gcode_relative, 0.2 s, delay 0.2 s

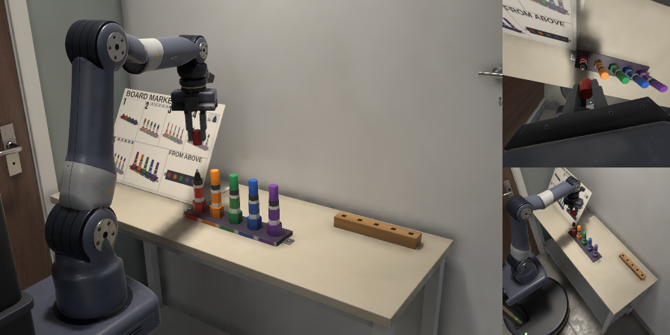R 497 69 231, -1 -1 -100, 50 -87 0, 22. Base. Camera -559 -887 693, 75 55 -37, 59 -81 -3

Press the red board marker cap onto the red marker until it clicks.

G91 G1 X-0.4 Y1.6 Z-19.2 A0.0 B0.0 C0.0 S0.4
